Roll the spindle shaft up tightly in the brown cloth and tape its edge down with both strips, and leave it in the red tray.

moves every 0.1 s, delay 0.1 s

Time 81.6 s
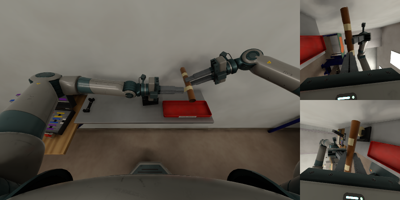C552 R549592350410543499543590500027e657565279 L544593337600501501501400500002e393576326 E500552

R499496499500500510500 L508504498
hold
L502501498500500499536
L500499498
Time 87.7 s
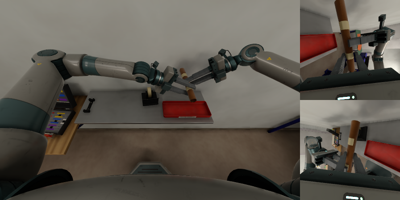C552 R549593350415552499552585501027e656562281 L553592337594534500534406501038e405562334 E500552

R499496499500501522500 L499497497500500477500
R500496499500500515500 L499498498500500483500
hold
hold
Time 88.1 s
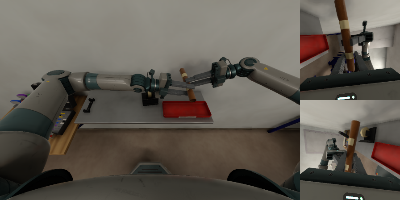C552 R549592350406535499535594500027e657568278 L553592337599515500515401500038e402577330 E500552

R498497498500500501500 L499499498500500499462
hold
R499498498500500501500
hold
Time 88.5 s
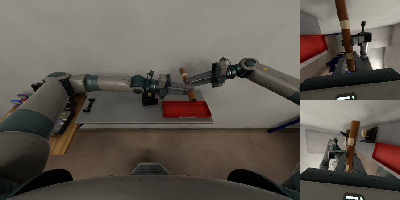C552 R549592350406535499535594500027e657568278 L553592337599514500514401501028e402577330 E500552

R499498499500500501500
L499498498
hold
hold
hold
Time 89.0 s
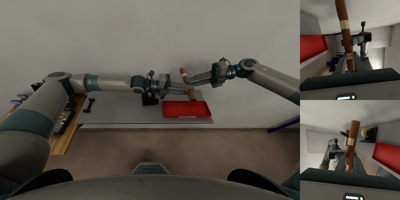C552 R549592350406534499534594500027e657568278 L553592337599515500515401501028e402577330 E500552

L499498498501500499510
hold
hold
hold
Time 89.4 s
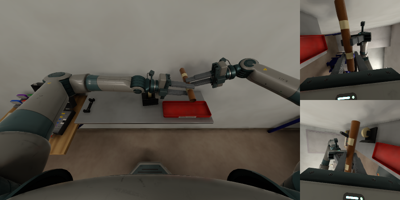C552 R549592350406534499534594500027e657568278 L553592337599514500514401500038e402578329 E500552

L496499498
R499497498 L478496497
L459492497
R500498498500503497500 L449487498501500504500
R502498498500506493500 L452484497501500509500
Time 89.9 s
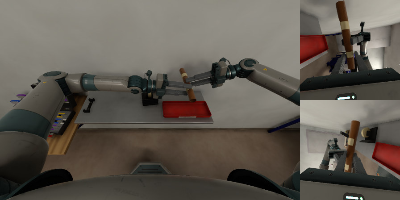C552 R549592350406534499534594500027e657568277 L546591337599514501514401500038e393570327 E500552

R505499498500508489500 L458482497500500513500
R506500498500509489500 L462481497500500514500
R507501499499509489500 L463481498500500515500e495381486
R506502499499510489500 L463482498500500515500
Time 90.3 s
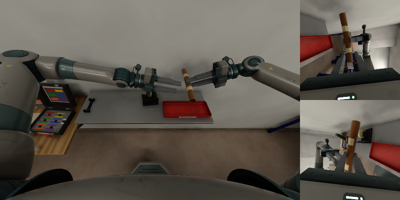C552 R551593350411545507545589497027e659563275 L533586337596526501526404500038e386540325 E500552

R506504499498511488500 L465484498500500514500
R507506498497514485500 L475489498500500510500
R508509498496517483500 L486494498
R509512499495519482500
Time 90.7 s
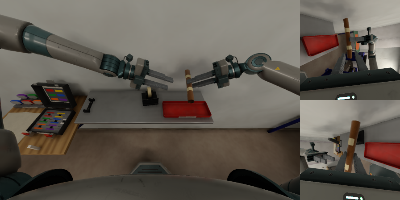C552 R553596350421559516557581487027e660559273 L523581337592539501539408500038e387513319 E500552

R510514500494521482500
R510516499493522483500
R510517498492523484500
R511519498492523484500
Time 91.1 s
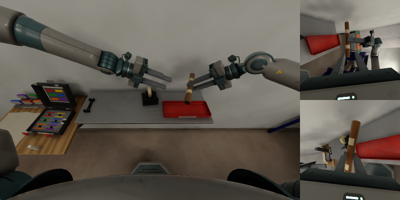C552 R556601350440575527568566467027e660555275 L522581337592540501540408500038e388512318 E500552

R511521498491524485500
R511522499490525485500e484496531
R511524498489525486500e481496534
R510526498488525487500
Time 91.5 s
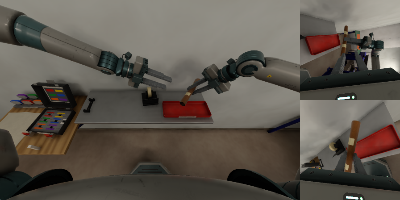C552 R560609350462587531566549443027e655554284 L522581337592540501540408500038e388512319 E500552

R511528497487525488500
R511529497487526489500
R510531497486526490500
R508533497486526492500
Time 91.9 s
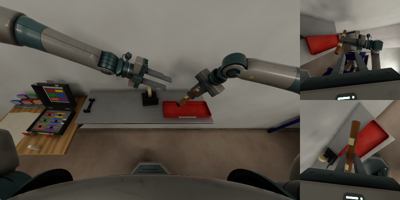C552 R564619350482595525552530420027e649556294 L522581336592540501540408500038e388512318 E500552

R506535497486527493500
R504537497486527495500e477512527
R502537497487526496500
R500536497488525497500
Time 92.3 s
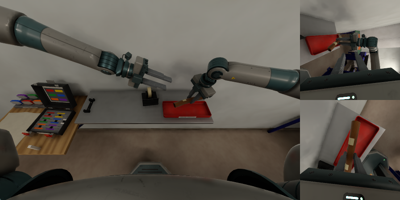C552 R566632349495599512527513405027e643559302 L522581336592540501540408500038e388512318 E500552

R500532497490522498500
R499523498493517499500
R500514498496511499500
hold
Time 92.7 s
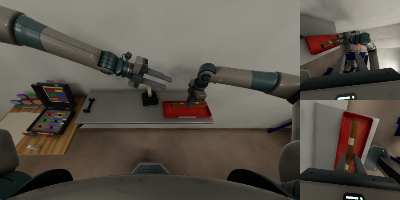C552 R566642349499600501505501400027e640564305 L522581336592540501540408500038e388512318 E500552

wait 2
R499497499
hold
R499498499
R499510499
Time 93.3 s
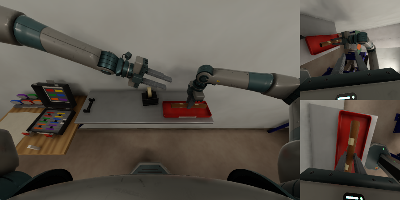C552 R566643349499600500502501400027e639564306 L522581336592540501540408500038e388512318 E500552

R500528499499501499500
R500535498
R501531499
R500519499
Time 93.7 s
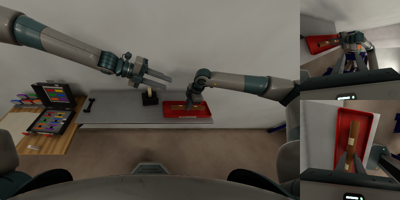C552 R566652349500600499501499400027e638569306 L522581336592540501540408500038e388512318 E500552

hold
hold
L499499498
hold
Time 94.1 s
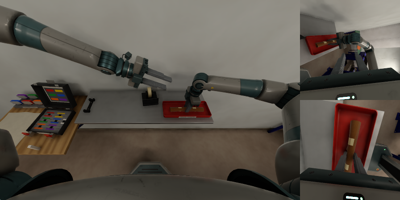C552 R567655349500600500501500400027e638571306 L522581336592540501540408500038e388512318 E500552

hold
R500497499500500500500
hold
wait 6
R499499499500500500519
